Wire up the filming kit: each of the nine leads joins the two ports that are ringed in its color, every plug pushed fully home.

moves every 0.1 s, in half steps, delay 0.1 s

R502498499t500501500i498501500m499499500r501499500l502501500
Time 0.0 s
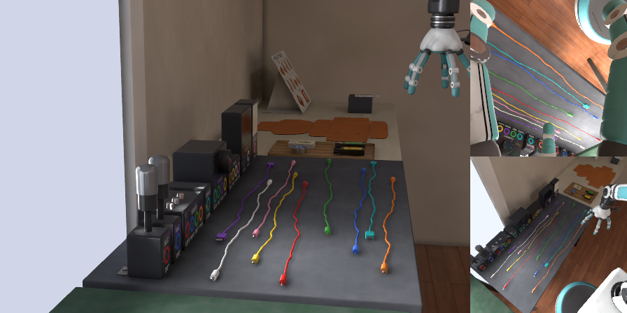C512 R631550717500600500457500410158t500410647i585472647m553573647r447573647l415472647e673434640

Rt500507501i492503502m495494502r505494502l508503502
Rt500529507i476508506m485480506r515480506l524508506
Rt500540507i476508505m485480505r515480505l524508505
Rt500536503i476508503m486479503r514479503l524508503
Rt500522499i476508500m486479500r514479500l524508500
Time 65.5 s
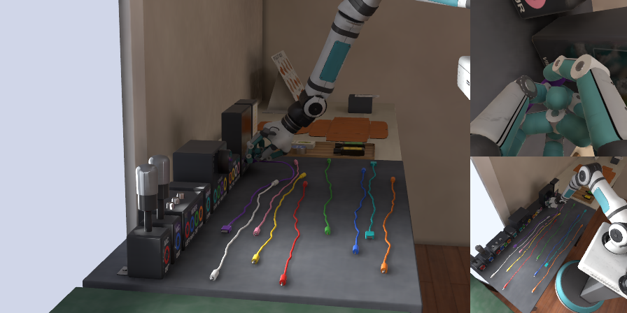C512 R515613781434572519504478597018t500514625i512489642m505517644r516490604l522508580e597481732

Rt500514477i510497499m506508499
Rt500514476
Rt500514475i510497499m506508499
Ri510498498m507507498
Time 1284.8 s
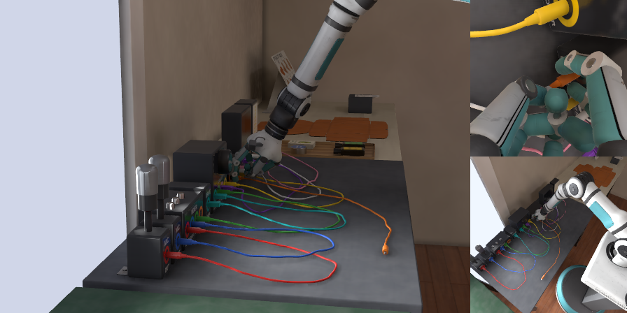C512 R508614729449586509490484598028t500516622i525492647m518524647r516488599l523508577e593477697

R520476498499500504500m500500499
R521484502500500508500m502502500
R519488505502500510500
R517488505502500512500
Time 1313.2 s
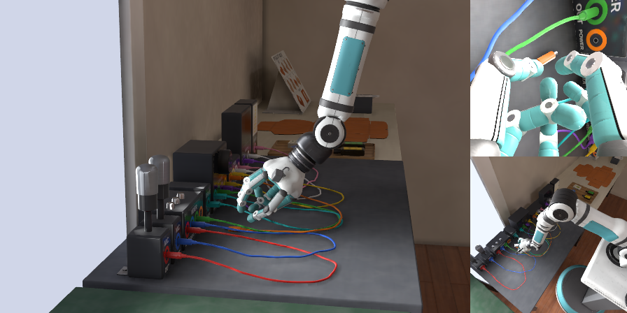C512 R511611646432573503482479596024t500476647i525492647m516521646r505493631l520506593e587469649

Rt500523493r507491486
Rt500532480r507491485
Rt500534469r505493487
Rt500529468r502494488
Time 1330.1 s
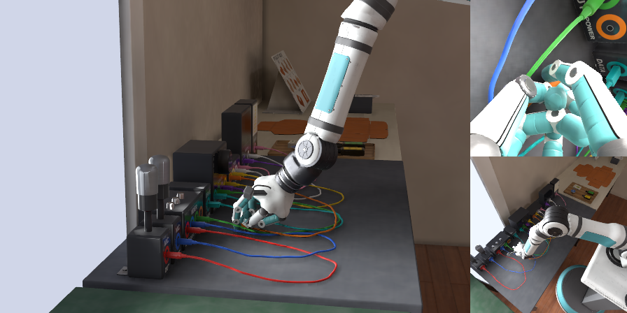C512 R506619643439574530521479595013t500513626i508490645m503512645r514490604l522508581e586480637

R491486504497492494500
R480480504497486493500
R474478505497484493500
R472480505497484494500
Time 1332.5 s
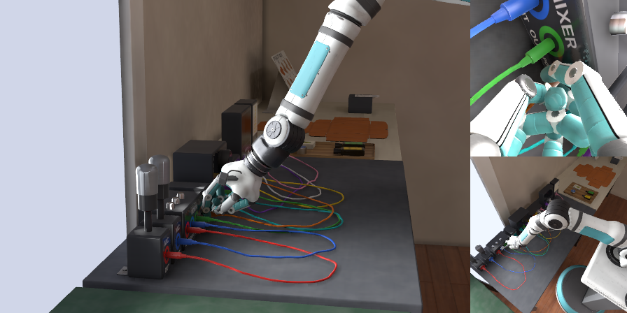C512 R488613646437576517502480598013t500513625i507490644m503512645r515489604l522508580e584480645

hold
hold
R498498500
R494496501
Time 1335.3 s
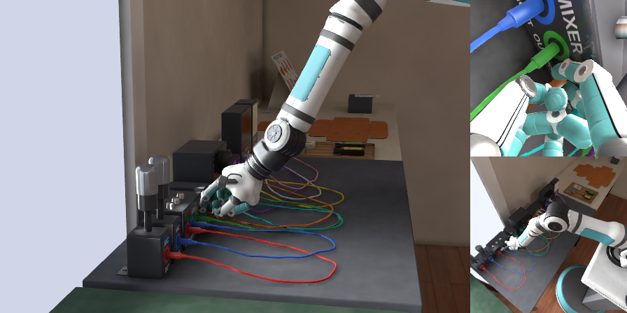C512 R488614645436575519504479598020t500514624i515495646m510518647r515489603l522508580e584482644

Rt500514477i516501504m511503499
Ri522502506m514502500
Ri526503507m516500503
Rt500514476i526504507m515496504
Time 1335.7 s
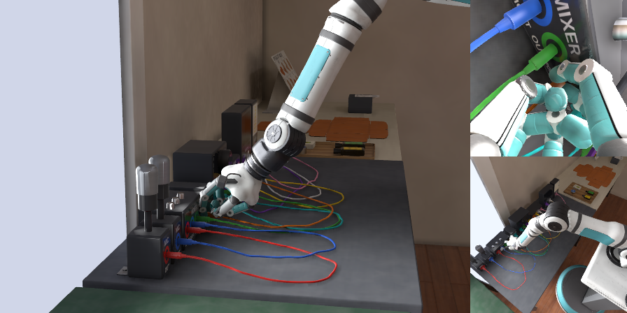C512 R488614645436574519504479598022t500514625i516496645m513520644r515489603l522508580e584482644

Ri527505506m511491502
Ri526505505m507487500
hold
Rt500514477i502500501m497501500
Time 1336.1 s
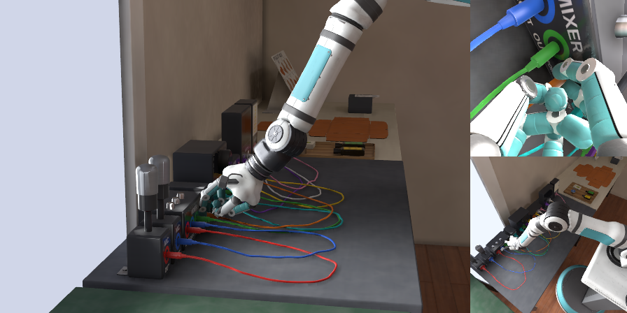C512 R489614645436574519504479598021t500514624i519495647m515516647r515489603l522508579e584482644

Ri503500502m496503500
Ri506501503m496505500
Ri515501506m501504502
R495498505500500498500t500514475i523500507m507503503
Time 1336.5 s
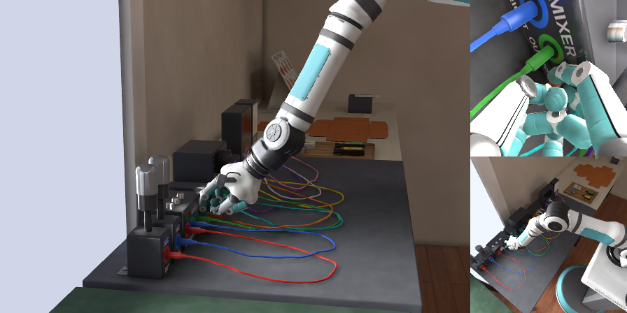C512 R488613645435574519504479598020t500514625i512496645m508519646r515489603l522508579e584482644

R503498506499500494500t500514475i525501507m512502503
R507498505499500492500i525502506m515500503
R509498504499498492500t500514477i524502505m514499502
R507496505499498492500i522501505m511497502
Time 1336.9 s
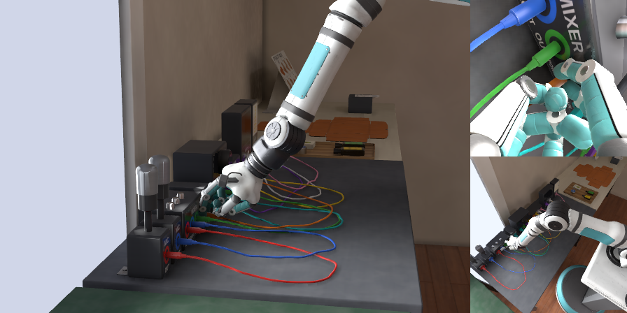C512 R490614645438577518502479598023t500514624i521497648m516520648r515489602l522508579e584481644

R503494504
hold
hold
Rt500514475i490499496m486499495
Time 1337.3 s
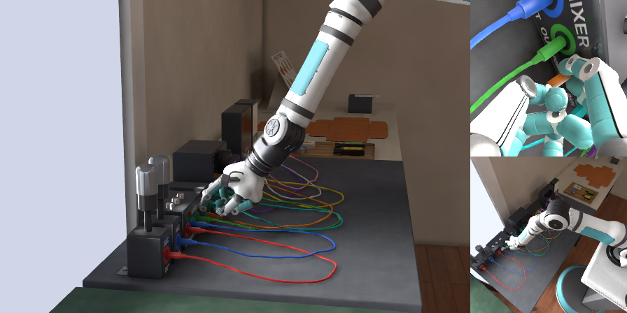C512 R491614645441579517501480598025t500514625i527496650m522518649r515489602l522508579e584480645

Ri500490498m487509497
Rt500513478i506485499m488512497
Ri506487498m498505499
Ri509493498m505498500
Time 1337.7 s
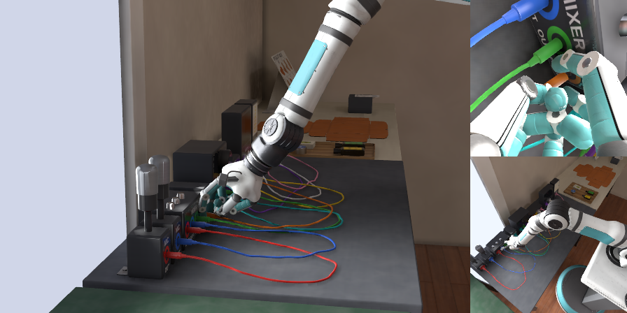C512 R490614645440578517501480598026t500515624i525483647m508527646r515489602l522508579e584480645

Rt500513477i508504498m507494501
Rt500513476i508514499
Ri505516502
Ri499517502
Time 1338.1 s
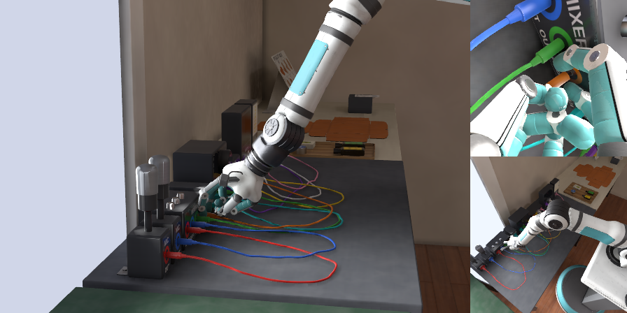C512 R491614645440578517500480598024t500514623i527490644m515522647r516489602l522508579e584480644

Ri495518500
Ri494514499
Ri497504502
Ri501492504
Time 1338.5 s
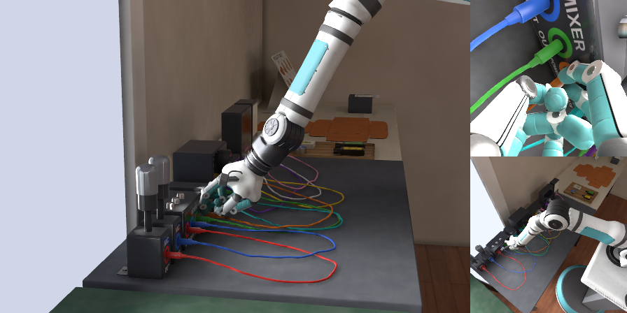C512 R490613645440578517501480598024t500515624i521504645m515522647r516488602l522508579e584480645

Ri506481504
R503502504498500500500i507480501
Ri507486498
R504498501i509495498
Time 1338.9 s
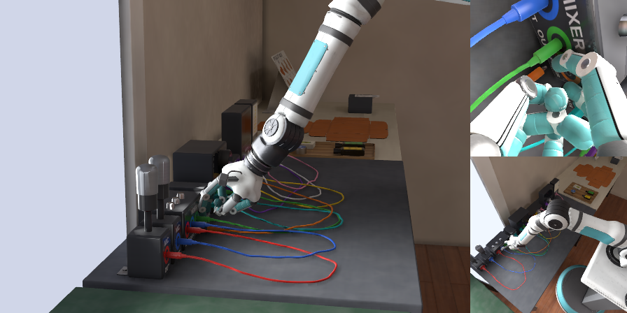C512 R490614645440578516501480598024t500514623i524485648m515522647r516488602l522508579e584480645

R513496502499498494500i510505498
R520496500498498488500i508514499
R524498499495496487500i502517500
R526500499495494483500i496510501
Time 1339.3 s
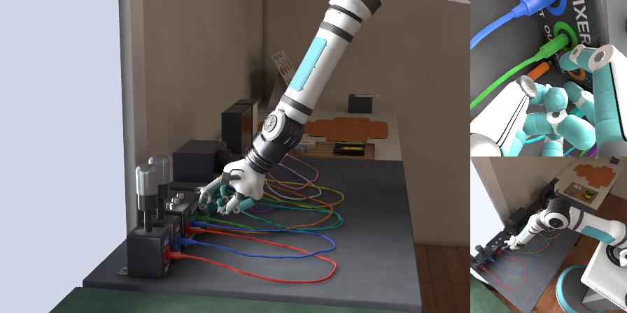C512 R493614645444582515498481598024t500515624i533492645m515522647r516488602l522508579e584478645

R522502500497494482500i493499501
R516504499495494487500i494494501
R512504500496496491500i496494500
hold
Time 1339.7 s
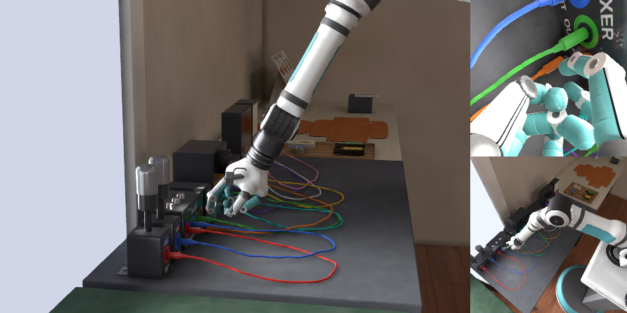C512 R497615644453588509492485599024t500515623i526493647m515522647r516488602l522508579e585477647

hold
R504498501
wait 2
Ri490503501m494492501
hold
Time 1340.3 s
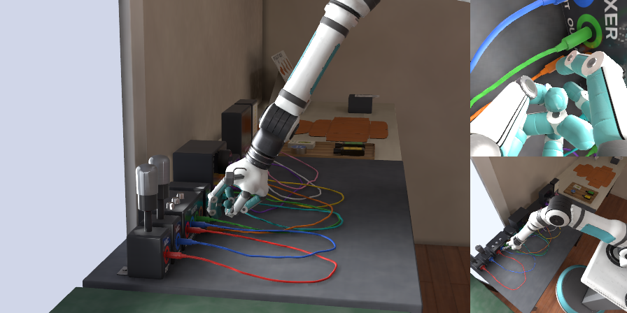C512 R497615644454588509492485599024t500515623i525492647m515521647r516488601l522508579e585477647

Ri490503500m494491500
Ri488504498m493489498
Rt500513477i487504497m492489496
Ri490503497
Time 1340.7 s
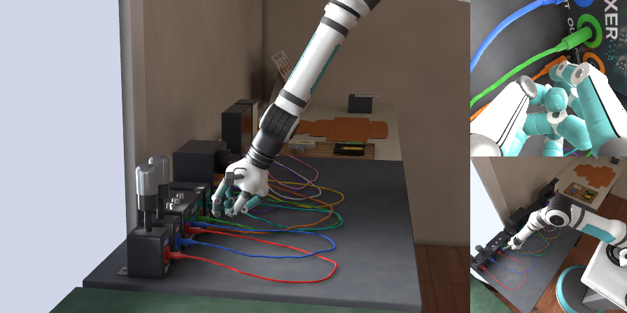C512 R497615644454588509492485599015t500515623i512496647m507510647r516488601l522508579e585477647

hold
hold
hold
R507496505501500504500t500513478
R511494504501500508500
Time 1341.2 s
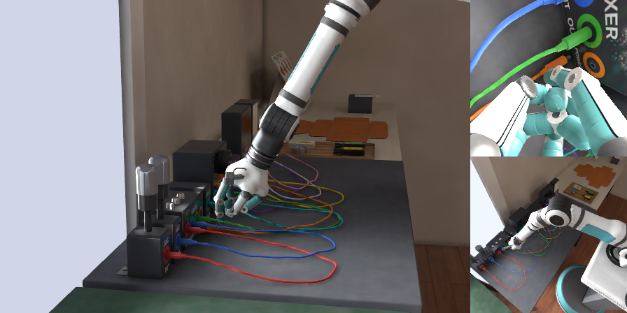C512 R497615644454588509492485599013t500515623i507496646m503508646r516488601l522508578e585476647

R513494504501500508500t500513477
R515494503502500510500
R515492503502500512500
R515492503502500512500
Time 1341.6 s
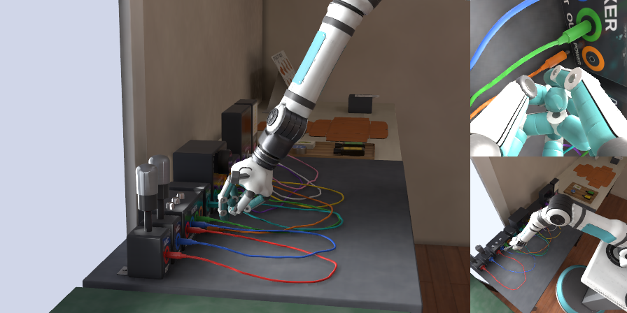C512 R499614645448585511493483598013t500515623i507496646m503508646r516488601l522508578e586474647

R515492503502498512500t500513478
R521490504503498516500
R523486506504500520500
R522486506503500518500t500513477
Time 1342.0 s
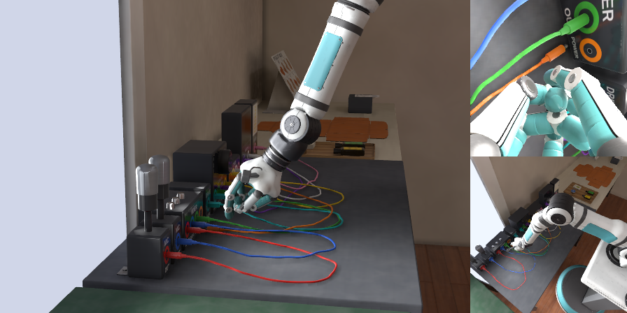C512 R502613646441580512494481598013t500515623i507496646m503508646r516488601l522508578e586472646

R515490503503498514500
R509494502
hold
Rt500513478
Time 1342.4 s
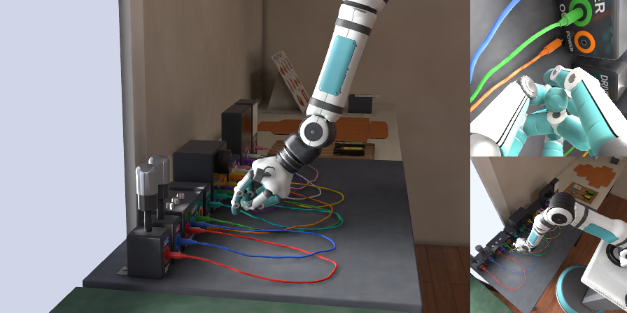C512 R504611646433573513495479598013t500515623i507496646m503508646r516488601l522508578e587471645

hold
Rt500500503i510499501m508507501r495497509
Rt500479518r493500512
Rt500480512i510499500m507507500r492500512
Rt500480509i510497500m506508500r494502511
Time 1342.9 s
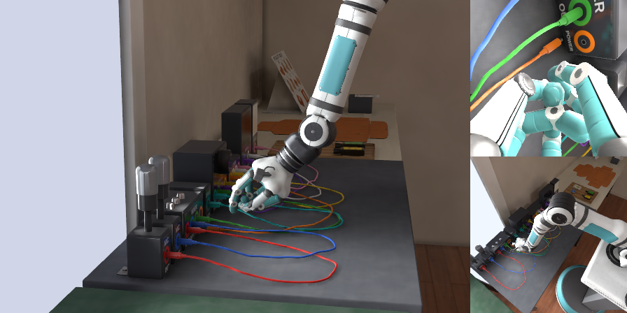C512 R504610646433573513495479598006t500500637i515495646m510514646r510488614l521507588e587471645

Rt500480506i510497500m506508500r497502508
Rt500487503r499502508
Rt500494500r499502507
Rt500500498r499502507
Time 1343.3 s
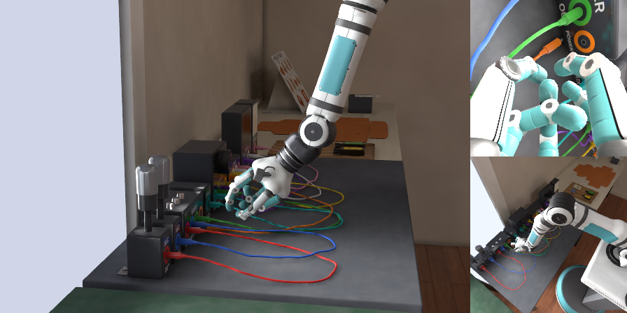C512 R504611646433573513495479598021t500483641i524492646m515521646r507490623l520507592e587471645

Rt500501498r498503507
Rt500498501
Rt500492506
hold
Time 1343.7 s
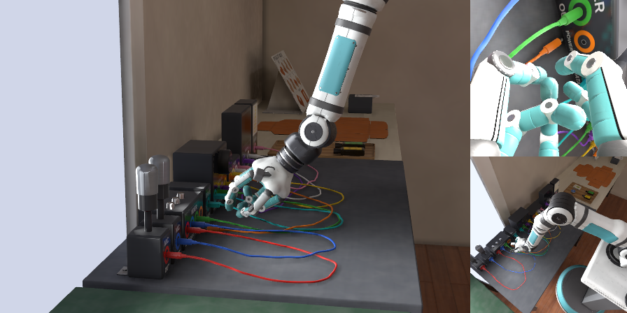C512 R504611646433573513495479598020t500482641i525492646m516521646r506493630l520506593e587471645

Rt500495504
Rt500506501r503495490
Rt500521495r507490485
Rt500530483r507490484
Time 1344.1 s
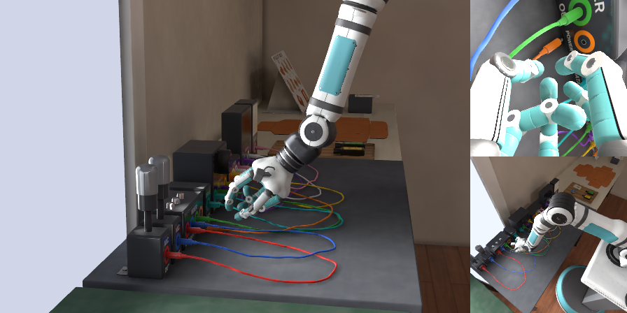C512 R504611646433573513495479598021t500484645i525492646m516521646r508489623l520506593e587471645

Rt500532472r505493486
Rt500529469r503495488
Rt500524472r501495488
Rt500522470r499494488
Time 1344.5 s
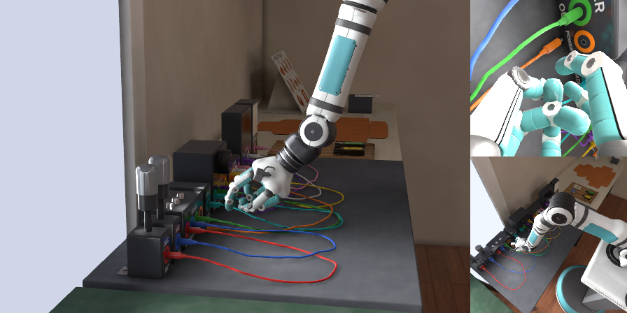C512 R504610646433573513495479598018t500507631i525492646m516521646r514488615l521507588e587471645

Rt500520469r499494487
Rt500519473r499494487
Rt500519473r499494486
Rr499493486
Rr499493485
Rt500518472r499493485
R502500500498500502500r499493485
R501508496499498506500t500517475r499493485
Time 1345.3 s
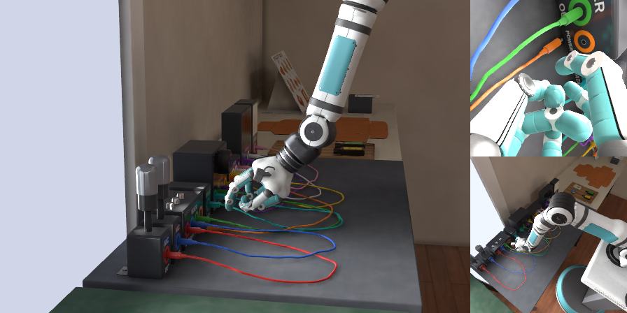C512 R504610646433573513495479598020t500511628i525492646m516521646r513490608l521508584e587471645

R500520490501494508500
R497530486502492510500
R497534484502492510500t500517474
R498530490501494508500t500516473
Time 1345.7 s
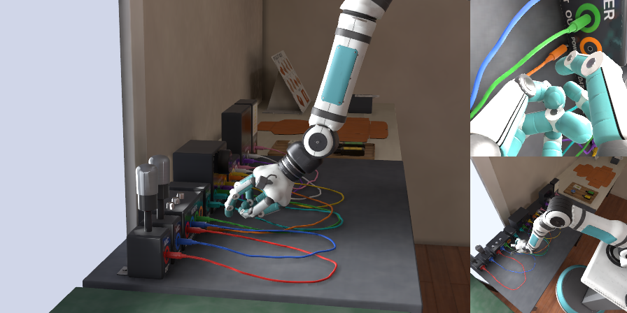C512 R504616644428569510492477597020t500512628i525492646m516521646r513491607l521508583e585478644

R501526496499496504500t500516472
R502522500t500516473
R504520501t500516475
R510512500
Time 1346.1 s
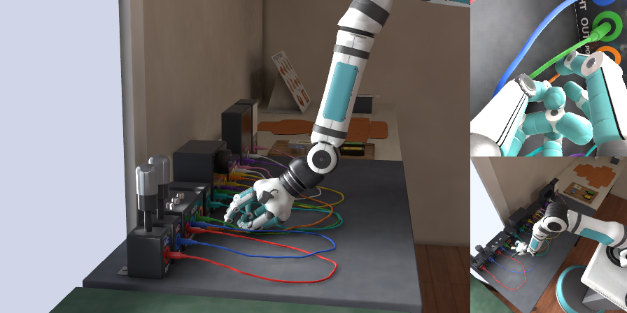C512 R503621642426567508490477597020t500512627i525492646m516521646r513490606l521508582e584483644

R520504500
R529500501500502500500
R531500500t500516473
R531500500
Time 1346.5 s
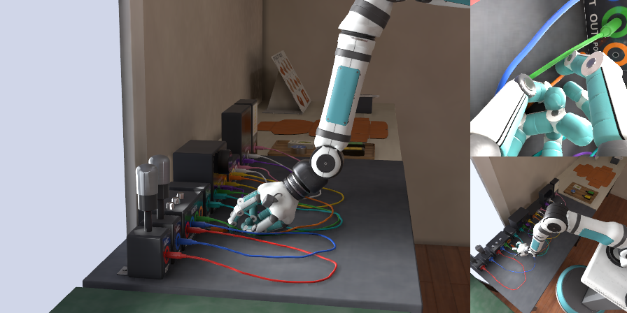C512 R507622642427567509491478597021t500512627i525492646m516521646r513491606l522508582e584483643

R531500500
R529500501t500516475
R527498501502502502500
R519486503
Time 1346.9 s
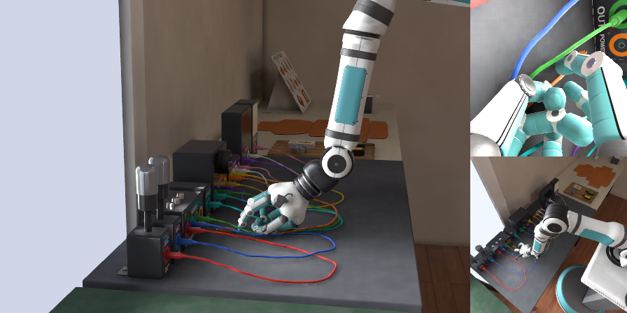C512 R512623642427567509491478597021t500512626i525492646m516521646r513490605l522508581e584482642

R509474502500500500500
R499462504499500496500t500516474
R492458510499502494500t500516473
R486458513498504490500
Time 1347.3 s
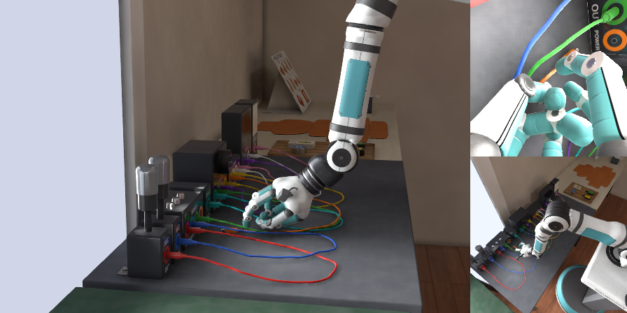C512 R513617642428568510492477597021t500512627i525492646m516521646r513490605l522508581e586475642

R484464513498504488500t500516476
R489476508499500492500
R497490505499500496500
hold
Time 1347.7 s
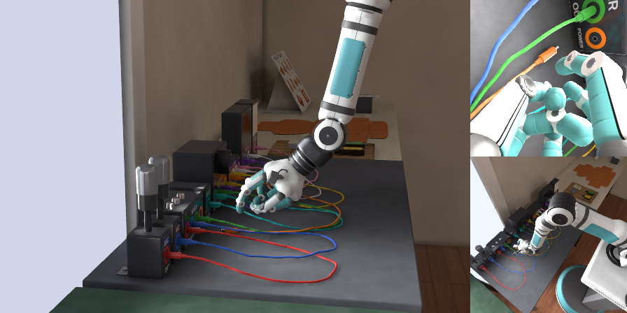C512 R510611644432573510492479597021t500512627i525492646m516521646r513490605l522508581e588470645

Rt500515474
Rt500502499r497496506
Rt500478514r495498508
Rt500482509r495499509
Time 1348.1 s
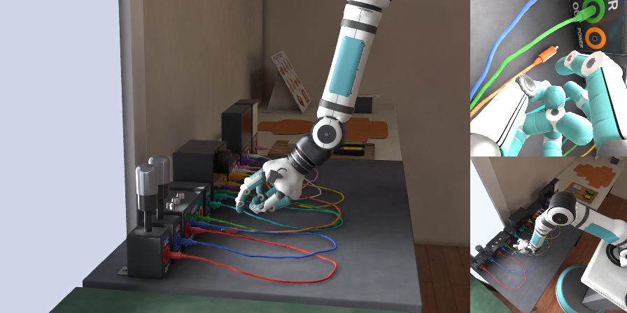C512 R510611644433573510492479597017t500507632i525492646m516521646r512489611l521508586e588470645

Rt500483506r496501509
Rt500485503r498501507
Rr499501507
Rr499502507
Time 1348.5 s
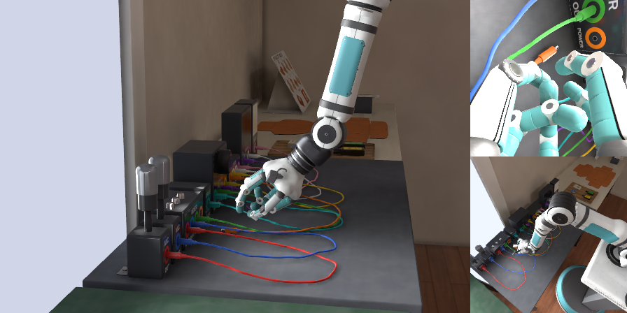C512 R510611644433573510492479597019t500487639i525492646m516521646r507490621l520507592e588470645

Rt500498500r499502507
Rt500498502r498503507
Rt500492506
Rt500493506
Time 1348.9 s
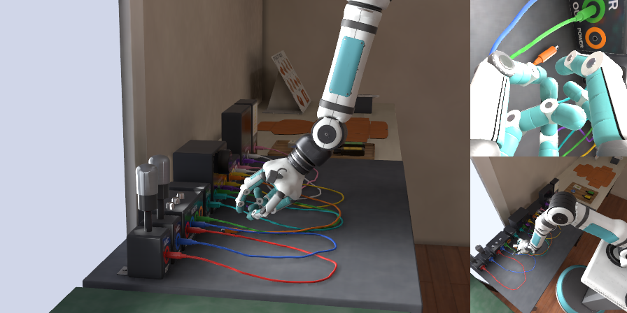C512 R510611644433573510492479597020t500482641i525492646m516521646r506492629l520506593e588470645

hold
hold
Rt500510500r504495490
Rt500523493r507490485
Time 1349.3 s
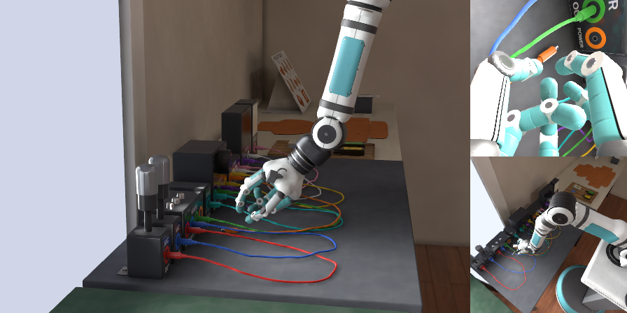C512 R510611644433573510492479597023t500478647i525492646m516521646r506492629l520506593e588470645

Rt500531481r507490484
Rt500533470r504493486
Rt500528469r502495488
Rt500524472r500495488
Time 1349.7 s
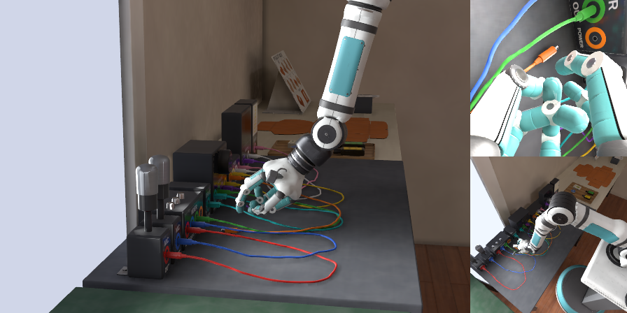C512 R510611644433573510492479597017t500505632i525492646m516521646r514488615l521507588e588470645

Rt500522470r499494488
Rt500520470r499494487
Rt500519473r499493486
Rr499493486
Rr499493485
Rt500518473
R500500500t500518472r499493485
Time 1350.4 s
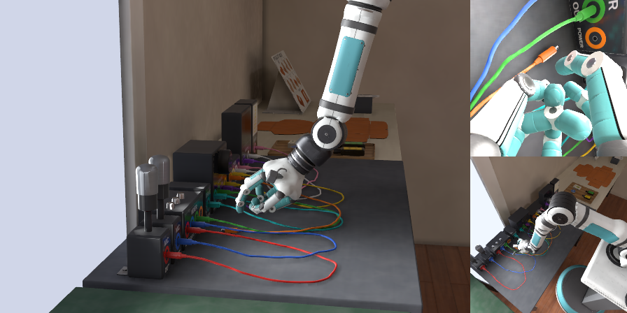C512 R510611644433573510492479597020t500510629i525492646m516521646r513490609l521508585e588470645

R491508498500500502500t500517471r499492484
R480518494
R476528492500500502500t500517474r499493485
R476530492t500517475
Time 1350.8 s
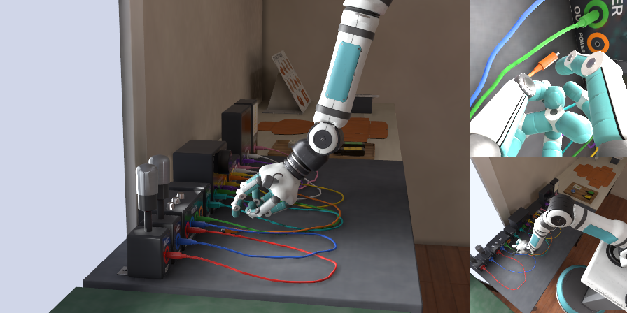C512 R506615643432573511492478597020t500511627i525492646m516521646r513490607l521508583e586475644

R485528495
R493524497t500517474
R500522500500500502500t500517473
R500520502t500516472
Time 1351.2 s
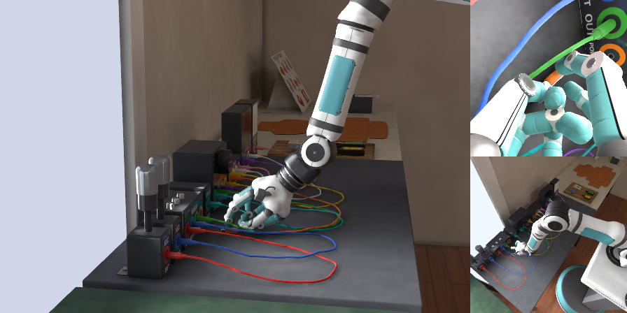C512 R504621642432572511493478597020t500512628i525492646m516521646r513491607l521508583e584481643

R502512502
Rt500516475
R502502502
hold
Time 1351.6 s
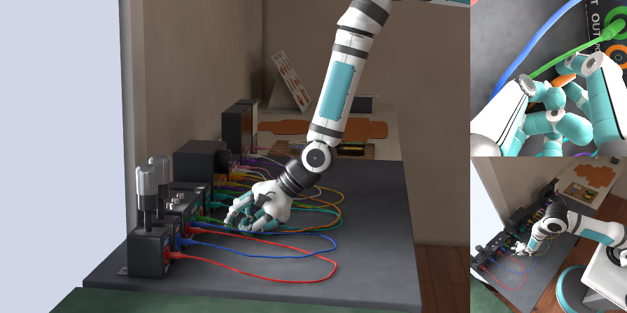C512 R504623642431572511493478597021t500512627i525492646m516521646r513491606l521508582e584483643

hold
Rt500516473
hold
Ri490503500m494492500
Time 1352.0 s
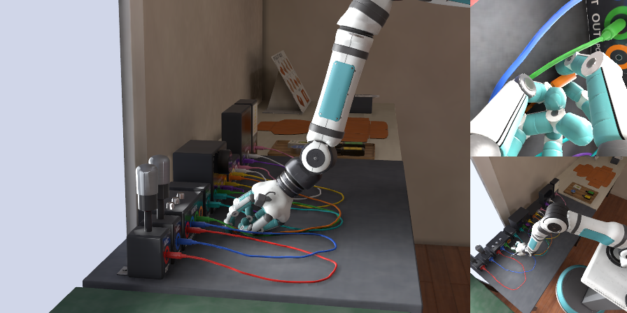C512 R504623642431572511492478597021t500512626i525492646m516521646r513491605l522508582e584483643

Rt500516475
Rt500516476
Ri490503498m494492498
Rt500516475i487504497m492488497
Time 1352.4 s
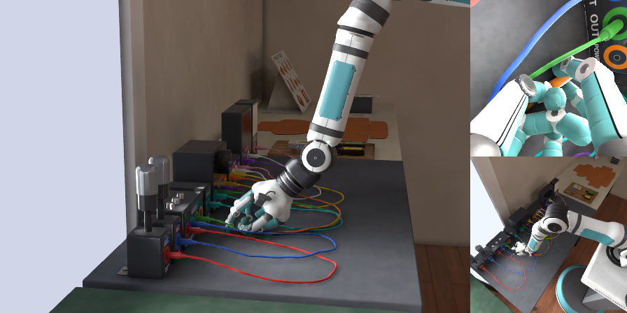C512 R504622642431571511493478597017t500512627i520494648m512517648r513491605l522508582e584483643

Rt500516474i486504496m493487496
Rt500516473i484506493m492484493
Ri483507490m493483490
Rt500515476i487508491m496484491
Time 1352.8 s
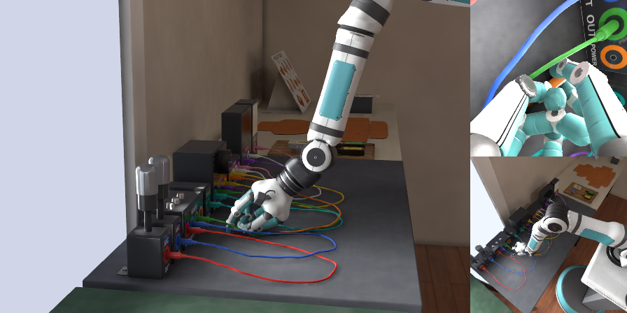C512 R503622642430571511493478597015t500512626i516493649m508515649r514490605l522508582e584482643

hold
Ri500503498m502498498
Rt500515475i500505497m503497497
Rt500515474i499506496m503495496
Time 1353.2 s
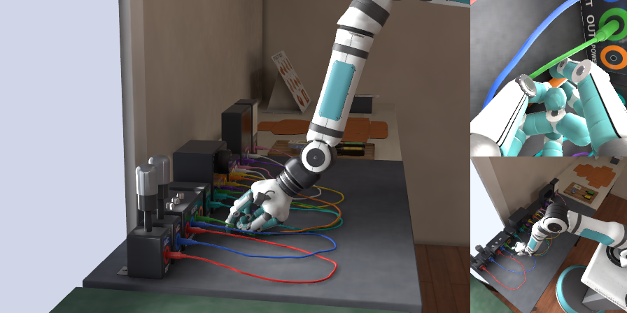C512 R503622642430571511493478597016t500513627i518493648m510516648r514490605l522508582e584483643

Rt500516473i495507494m500492495
Ri490507494m497488494
Rt500515476i486508494m495485494
R505502503500500500500i488507497m496486497
